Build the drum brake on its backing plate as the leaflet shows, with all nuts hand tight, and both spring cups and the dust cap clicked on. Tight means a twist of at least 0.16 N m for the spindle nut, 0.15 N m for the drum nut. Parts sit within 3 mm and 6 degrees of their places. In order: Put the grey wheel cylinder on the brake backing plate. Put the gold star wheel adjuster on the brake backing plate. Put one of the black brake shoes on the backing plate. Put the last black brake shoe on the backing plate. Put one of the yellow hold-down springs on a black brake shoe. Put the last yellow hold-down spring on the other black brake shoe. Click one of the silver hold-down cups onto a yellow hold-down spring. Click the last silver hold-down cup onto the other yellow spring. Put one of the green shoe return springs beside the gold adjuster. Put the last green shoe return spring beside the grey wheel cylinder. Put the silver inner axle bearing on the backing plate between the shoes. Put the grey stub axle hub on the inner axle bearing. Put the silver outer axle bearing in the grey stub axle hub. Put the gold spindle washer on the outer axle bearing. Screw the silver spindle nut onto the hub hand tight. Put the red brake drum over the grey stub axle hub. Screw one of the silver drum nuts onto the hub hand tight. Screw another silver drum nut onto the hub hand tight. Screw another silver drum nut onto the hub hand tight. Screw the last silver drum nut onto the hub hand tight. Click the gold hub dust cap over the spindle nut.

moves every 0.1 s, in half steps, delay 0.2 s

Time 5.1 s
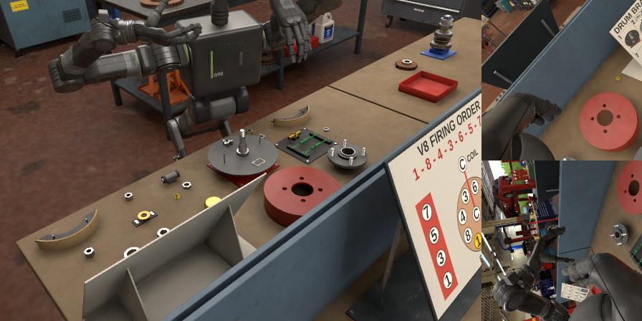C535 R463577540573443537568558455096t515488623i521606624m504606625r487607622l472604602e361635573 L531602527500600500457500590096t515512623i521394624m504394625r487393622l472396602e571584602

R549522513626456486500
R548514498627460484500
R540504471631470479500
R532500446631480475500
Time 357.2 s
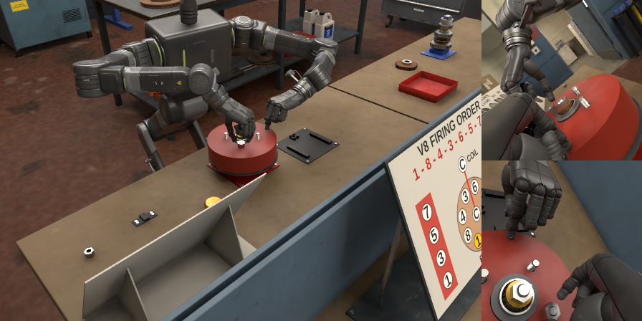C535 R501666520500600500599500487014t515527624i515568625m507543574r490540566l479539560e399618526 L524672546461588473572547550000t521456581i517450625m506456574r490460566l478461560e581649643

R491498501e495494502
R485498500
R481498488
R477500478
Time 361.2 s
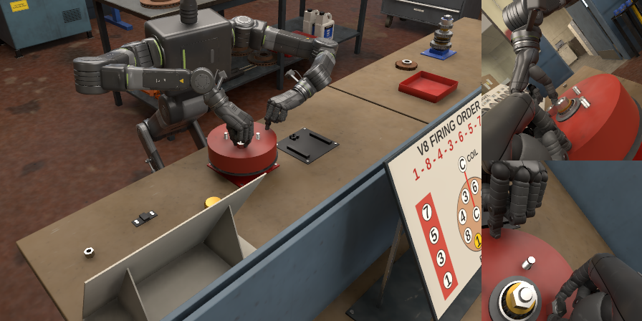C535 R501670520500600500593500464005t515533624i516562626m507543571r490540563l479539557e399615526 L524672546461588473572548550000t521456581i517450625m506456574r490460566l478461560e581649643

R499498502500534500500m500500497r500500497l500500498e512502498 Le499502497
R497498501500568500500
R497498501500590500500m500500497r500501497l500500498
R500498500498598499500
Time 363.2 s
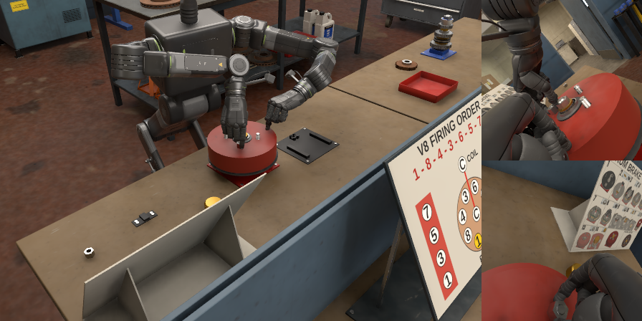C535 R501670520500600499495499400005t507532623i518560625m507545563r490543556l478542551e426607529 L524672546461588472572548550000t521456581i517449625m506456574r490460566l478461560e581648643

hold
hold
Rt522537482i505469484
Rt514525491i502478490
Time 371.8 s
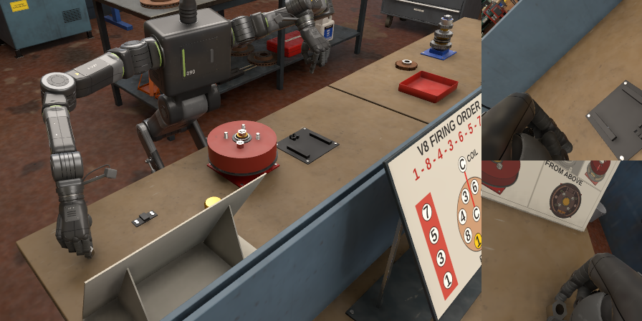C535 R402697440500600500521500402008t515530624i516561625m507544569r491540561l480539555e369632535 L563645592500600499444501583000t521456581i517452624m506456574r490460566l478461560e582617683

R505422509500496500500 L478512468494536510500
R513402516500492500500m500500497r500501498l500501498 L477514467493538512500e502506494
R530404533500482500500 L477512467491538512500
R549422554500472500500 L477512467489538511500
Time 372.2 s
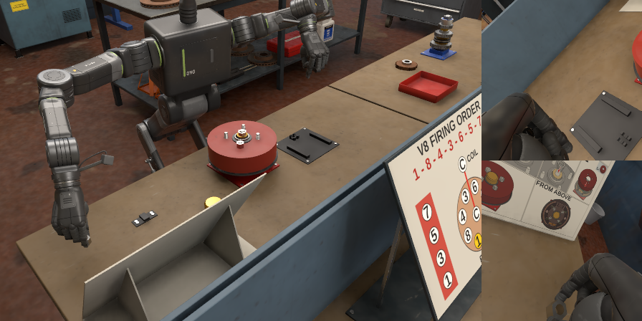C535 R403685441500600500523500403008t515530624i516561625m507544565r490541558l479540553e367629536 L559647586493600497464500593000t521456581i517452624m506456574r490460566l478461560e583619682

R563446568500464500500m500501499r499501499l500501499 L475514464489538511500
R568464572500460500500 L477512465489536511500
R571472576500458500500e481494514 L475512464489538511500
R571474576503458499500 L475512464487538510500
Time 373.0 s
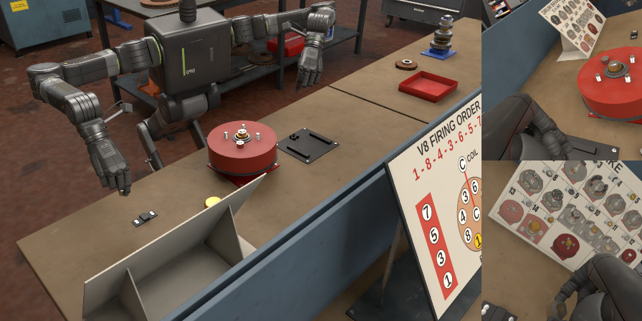C535 R427666465500600500565500424008t515530624i516561625m507545563r490542556l478541551e359625542 L548653571476597492514512598000t521456581i517452624m506456574r490460566l478461560e585623674

R571474576503458499500 L475514466484536509500
R571474576503458499500e514484493 L475512466482536508500e503520475
R569476575503460499500 L477514467482536508500e501532455
R569476575500460500500 L477512465482536508500
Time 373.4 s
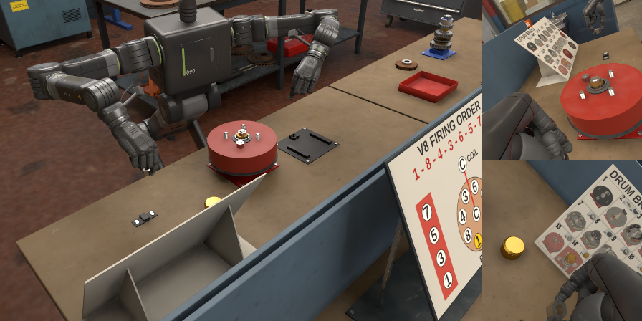C535 R439662478500600499582500442008t515530624i516561625m507545563r490542556l478541551e360625541 L544655564469594490535522591000t521456581i517452624m506456574r490460566l478461560e585628665

R570484573500460500500e526486484 L475514464482536508500
R570486573500460500500 L475510464480534507500
R569494575501460498500 L475514464480534507500
R569500575501460498500 L475514464480534507500
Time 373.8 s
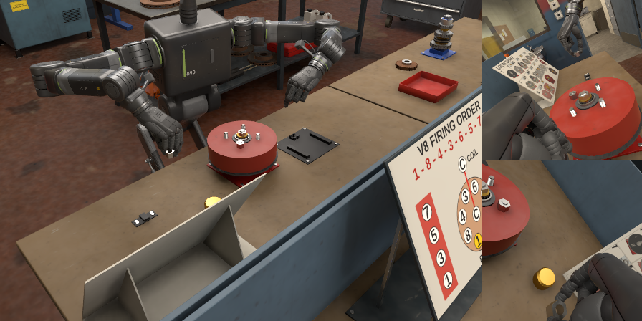C535 R455658494500600499595500470008t515530624i516561625m507545563r490542556l478541551e364622539 L538658555460591486556536574000t521456581i517452624m506456574r490460566l478461560e585634655

R570500573502460501500 L475514464478534506500
R569500575502460501500e548486476 L475514464476532506500
R567500574500460500500t502513497r500501500l500501500e550486477 L475514466476532506500
R569500575501460498500e559486476 L473512465476532506500
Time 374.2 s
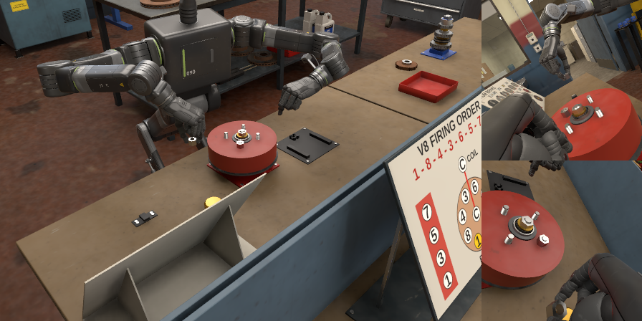C535 R468658509499600500600501498008t515530624i516561625m507545563r490542556l478541551e371620534 L533662548452586484570548553000t521456581i517452624m506456574r490460566l478461560e582642643

R569500575500458500500e564492474 L476516469479528504500
R570500573500460500500e570490476 L481524473481522503500
R569500575501460498500e572492477 L487528484488516504500
R569500575501460498500 L494528493e480528479
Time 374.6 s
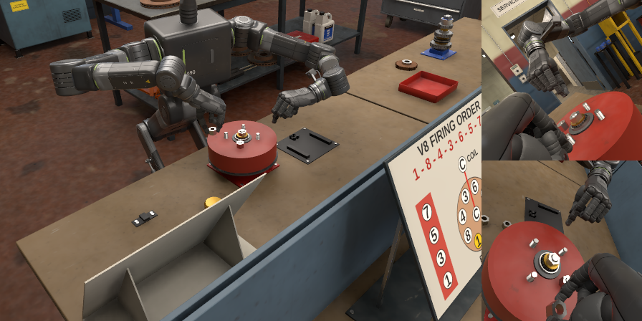C535 R482658523499600500597501526008t516530624i516561625m507545563r490543556l478542551e383618530 L528665541446582482576557530000t521456581i517452624m506456574r490460566l478461560e576649631

R567502574500460500500 L500524500498502499500e488524493
R566504572500462500500 L499520502
R555518561500468500500 L499518504
R539526543501478498500 L499508502
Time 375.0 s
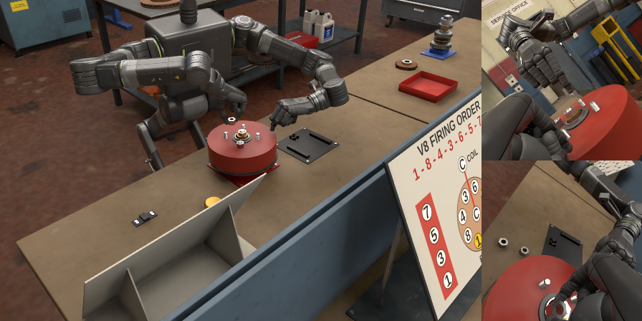C535 R496659538500600500586501551008t516530624i516561625m507545563r490543556l478542551e398615526 L527670539444581481577559523000t521456581i517452624m506456574r490460566l478461560e572654626

R519526523501488498500 L499502502500498500500
L498500506500496500500
R501502503 L497500507500494500500
L496500509500494500500
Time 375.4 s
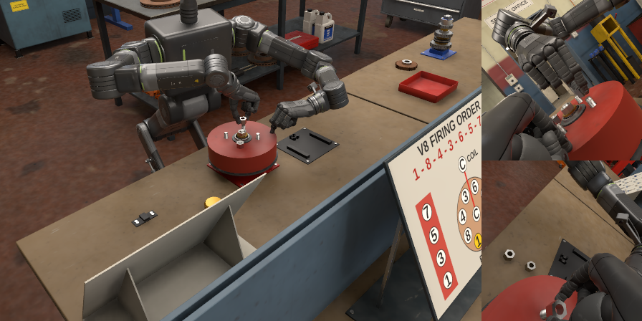C535 R503664545500600500578500563008t516530624i516561626m507545563r490543556l478542551e409618525 L527672539444581481577559524000t521456581i517452625m506456574r490460566l478461560e572655627

L496500509500492500500
L496500509500492500500
L497500507500494500500
L498500506
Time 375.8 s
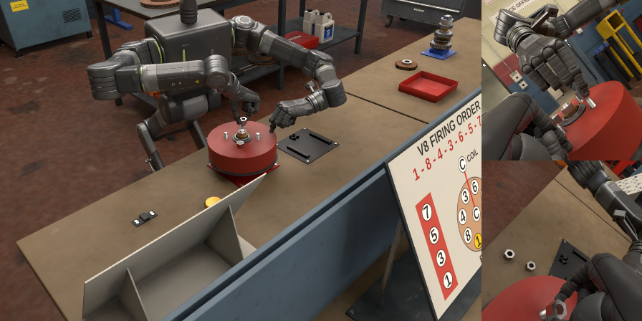C535 R503664545500600500578500563008t516530624i516561626m507545563r490543556l478542551e409619525 L527672540445580478576559528000t521456581i517452625m506456574r490460566l478461560e574656630

hold
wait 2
Li500502499
R497498501
hold
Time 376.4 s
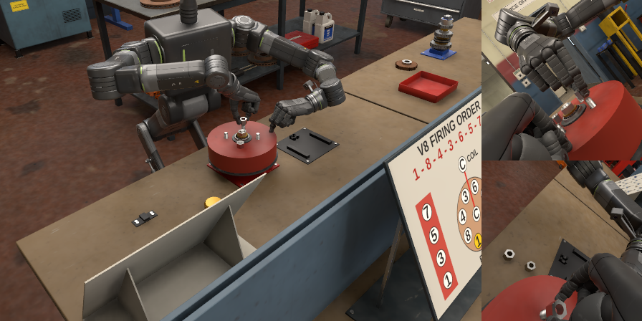C535 R503664545500600500578500563008t516530624i516561625m507545563r490543556l478542551e409619525 L526672541445580477575559529000t521456581i517451625m506456574r490460566l478461560e575656632

Li500501500
Li500500501
Li500501500
R497498501 Li501504499
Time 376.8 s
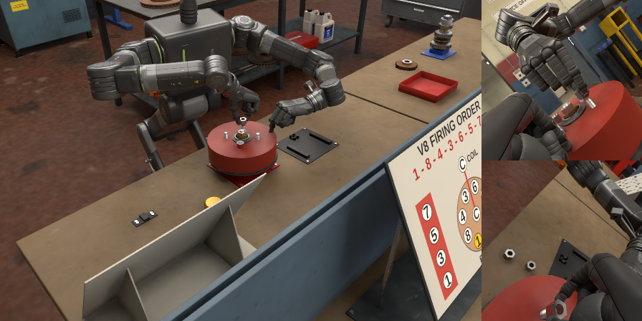C535 R503664545500600500578500563008t516530624i516561626m507545563r490543556l478542551e409619525 L526672541445580477575559529000t521456581i517451625m506456574r490460566l478461560e575656632

hold
R499500504497500503500
R502502505494500504500
R502506505 Li500503499
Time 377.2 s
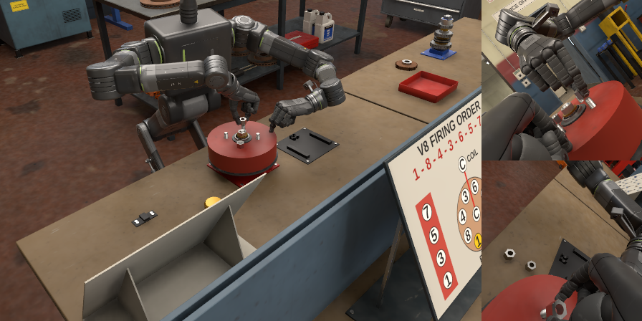C535 R503664545500600500578500563008t516530624i516561626m507545563r490543556l478542551e409619525 L526672541445580477575559529000t521456581i517452625m506456574r490460566l478461560e575656632

R501508503
R499510502
R499510502
R499510502
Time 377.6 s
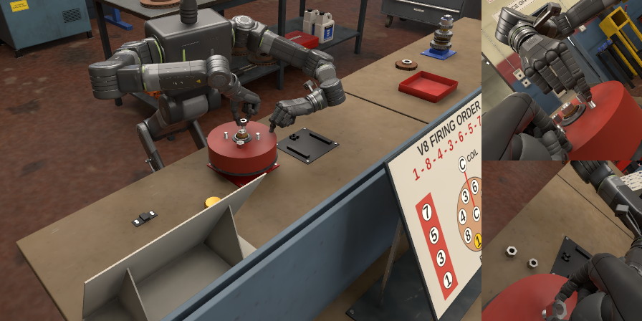C535 R503666546498600497578503563008t516530624i516561625m507545563r490543556l478542551e410618525 L526672541445580477575559529000t521456581i517452625m506456574r490460566l478461560e575656632

R499512502
R497512501
R497510501
R499506502
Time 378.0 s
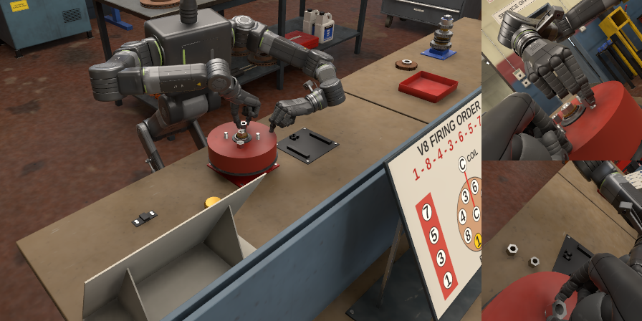C535 R503668546499600497578503563008t516530624i516561625m507545563r490543556l478542551e410619524 L526672541445580477575559529000t521456581i517452625m506456574r490460566l478461560e575656632

hold
R499498502 L499498502
hold
hold
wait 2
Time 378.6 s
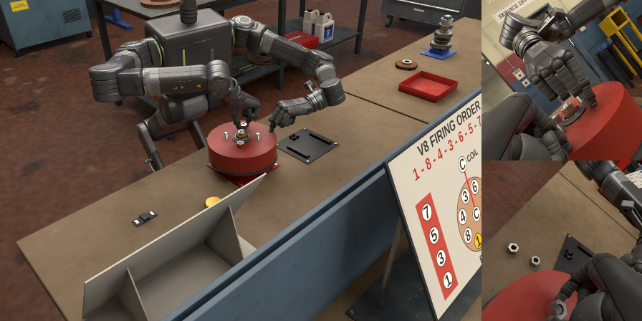C535 R503669545499600497578503563008t516530625i516561625m507545563r490543556l478542551e410620524 L526672541445580477575559529000t521456581i517452625m506456574r490460566l478461560e575656632

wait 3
R499500502
hold
hold
R499502502500506500500
R499502502500516500500
R499500502500522500500
R499500502500524500500
R499500502500524500500
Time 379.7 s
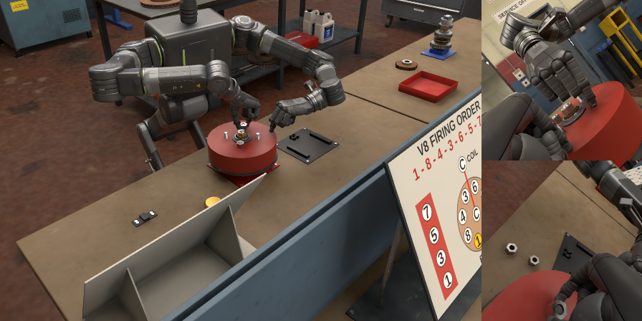C535 R503669545498600498581503559008t516530624i516561625m507545563r490543556l478542551e409620524 L526672541445580477575559529000t521456581i517453624m506456574r490460566l478461560e575656632

R499502502500528500500i501489497
R499500502500530500500
R499500502500530500500 Li500502499
R499502502500528500500
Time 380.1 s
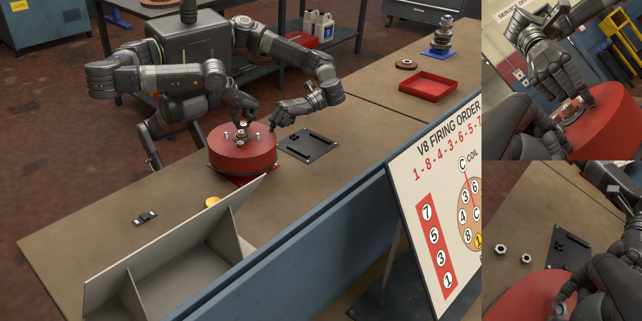C535 R503669545498600498588503547008t515530624i516561625m507545563r490543556l478542551e407617525 L526672541445580477575559529000t521456581i517453624m506456574r490460566l478461560e575656632

R500502500500526500500
R499500502500524500500 Li499500500
R499500502499524502500 Li500499500
R499500502500516500500
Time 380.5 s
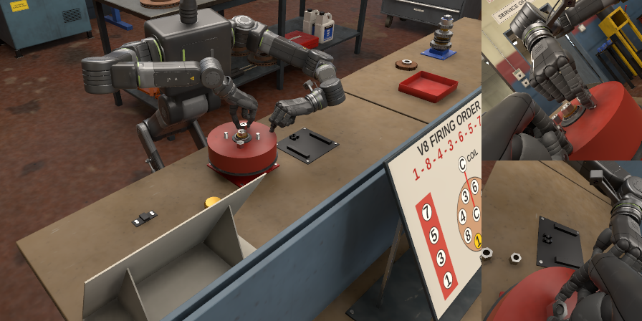C535 R503669545498600499596503527008t515530624i515561626m507545563r490543556l478542551e405614526 L526672541445580477575559529000t521456581i517454624m506456574r490460566l478461560e575656631

R499500502498508499500
Li500499500
Li499500500
hold
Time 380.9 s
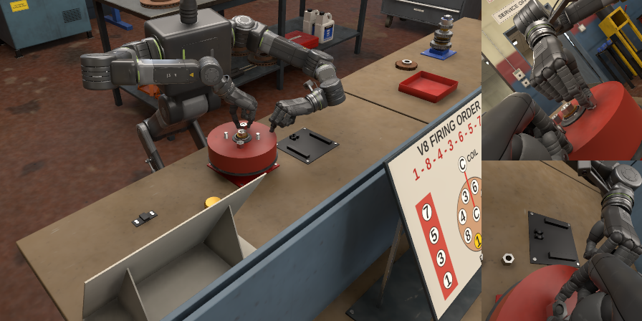C535 R503669545497600499599503516008t515530624i515561626m507545563r490543556l478542551e405612526 L526672541445580477575559529000t521456581i517453624m506456574r490460566l478461560e575656631

Rt501508498i501493498 Li500498500
Rt500501500i500499500
Rt500499500i500501500
Rt500499500i500502500 Li499498501
Rt500498500i500502500
Rt500498500i499502500 Li499497501
Rt500496500i499505500m500499503r500499502l501499502 Li500498500
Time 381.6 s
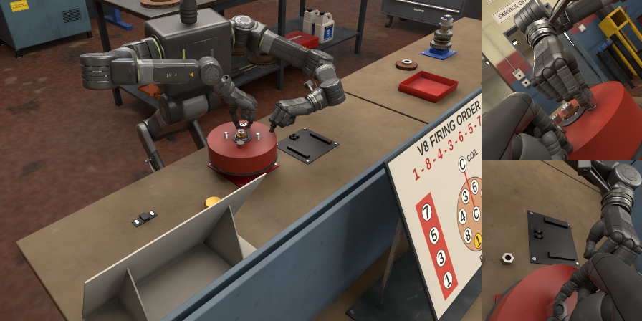C535 R503669545497600498599503516011t515528625i515563626m507545563r490543556l478542551e405612526 L526672541445580477575559529000t521456581i517453624m506456574r490460566l478461560e575656632

Rt500498500i500504500r501497504l500499503
Rt500500499m500499507r500498506l501498505 Li500500499
Rt500501500m500499504r500499504l500499503
Rt500501500i500499499l501498503 Li500501500
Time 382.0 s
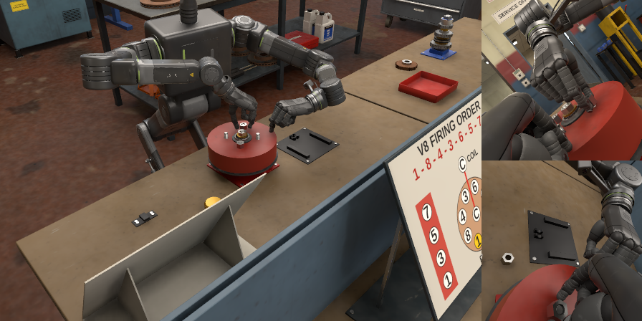C535 R503669545497600498599503516016t515525625i515567626m507544565r490541558l478541553e405612526 L527672541445580477575559529000t521456581i517451625m506456574r490460566l478461560e575656632

R496494500503500497500m500500502r500500502l501499503 L499502502
R492494499504500495500r500500502l501499503 L499506502
R488496497m499500502r500500502 L497508501
R485498494m499500502r500500502 L497510501i500502500
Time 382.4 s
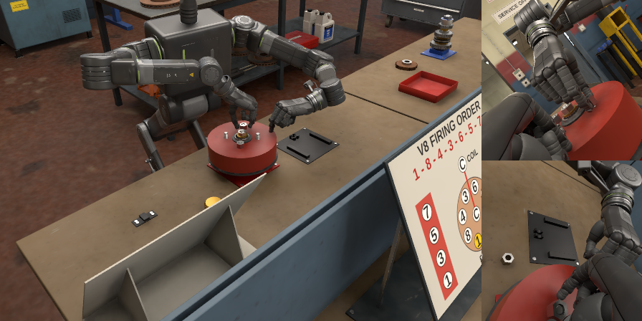C535 R503669545497600498599503516014t515526624i515567625m507543569r490540562l478539556e404613526 L526672541445580477575559529000t521456581i517451624m506456574r490460566l478461560e575656632

R486498481m500500502r500500502l500500501
R483498474m500500502 Li500503499
R474500474m500500502 Li500503499
R465500490i500494500
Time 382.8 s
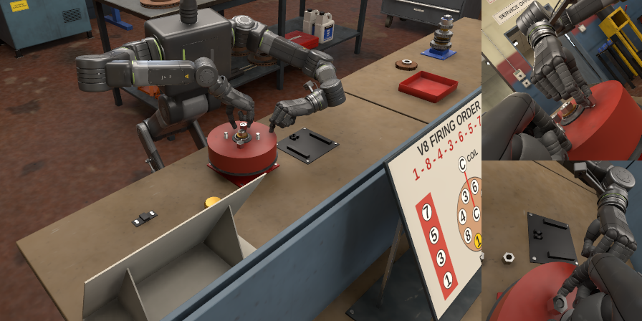C535 R501669544500600500599500516016t515526625i515570626m506543572r490540565l479539559e401614526 L527673541445580477575560529000t521456581i517450625m506456574r490460566l478461560e574657632

R464500514 Li500504499
R472498532i501492499e480490507
R489500545i501493499 Li501504499
R509500549i501497499 Li500503499
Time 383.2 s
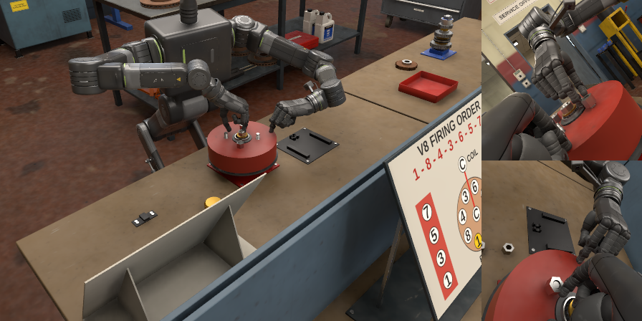C535 R496669541500600500599500515016t515526625i514571626m506543574r490540566l479539560e395616527 L527673541445580477575560529000t521456581i517450625m506456574r490460566l478461560e574657632

R527500530i500501500
R534498507
R532498485i500503501
R521498470i499503501
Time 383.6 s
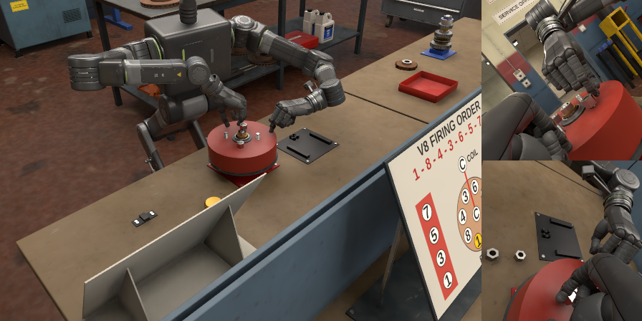C535 R496669548500600500599500516012t515526625i516563625m506543574r490540566l479539560e397613527 L526672541445580477575560529000t521456581i517452625m506456574r490460566l478461560e574657632

R506498459i499505501 Li501504499
R488500459i498502500 Li501505498
R473500472i499499499
R464500492i500496499
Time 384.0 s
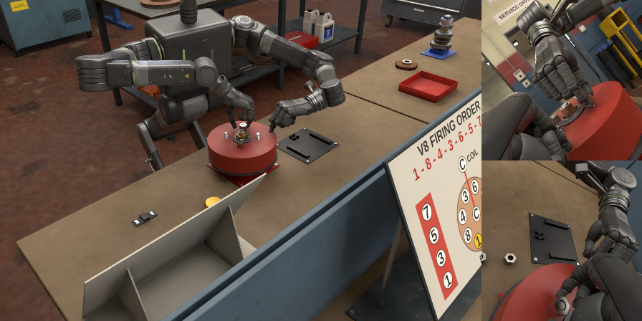C535 R501669545499600500599501516015t515526625i515570626m506543574r490540566l479539560e401614526 L527672541445580477575560529000t521456581i517451625m506456574r490460566l478461560e574657631

R462500515i500494499e467496506
R472500532i501492499e480492507 Li501506498
R488500547i501491498e499488504
R508500555 Li501506498
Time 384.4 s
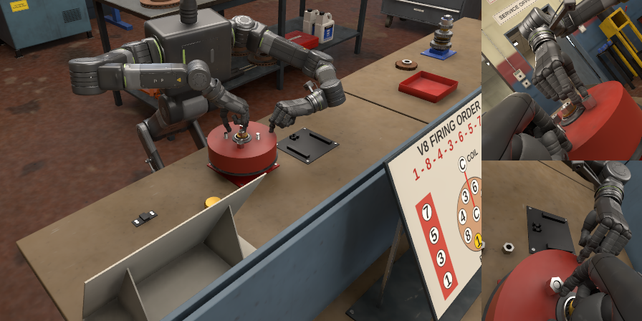C535 R497669541500600500599500515017t515526624i514574626m506543574r490540566l479539560e395616527 L526672541445580477575560529000t521456581i517451625m506456574r490460566l478461560e574657632

R527498535i500501500 Li500504498
R533500509i500502501
R530500484i500504501 Li500503499
R519500469i499504501 Li500504499
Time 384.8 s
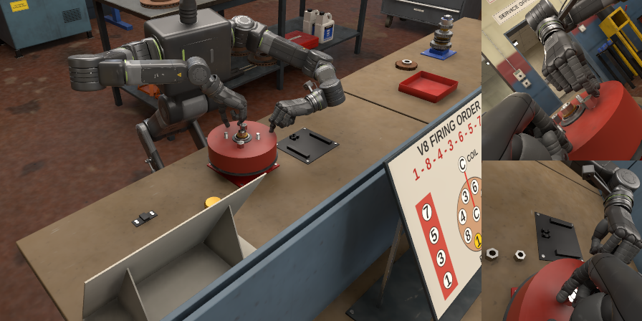C535 R496669549500600500599500516012t515526625i515563624m506543574r490540566l479539560e397613527 L526672541445580477575560529000t521456581i517453624m506456574r490460566l478461560e574657632

R506498459i499504501 Li500503499
R488498461
R472500474i499498500
R464500494i499496499
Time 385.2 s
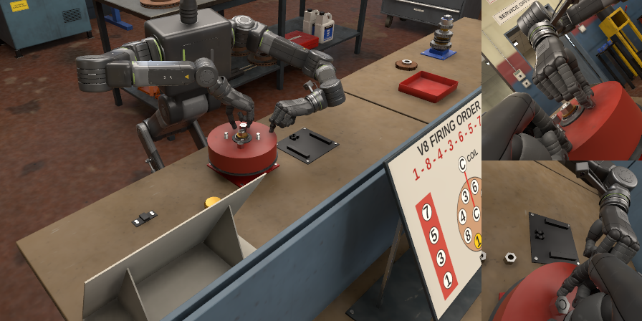C535 R501669544499600500599501516016t515526625i515570626m506543574r490540566l479539560e401615526 L526672541445580477575560529000t521456581i517451625m506456574r490460566l478461560e574657631

R464500514i500494499e468498504 Li501505498
R472500532i501492499e478492506 Li501505498
R488500547i502489499e495490502
R506500556i502490498e520490499
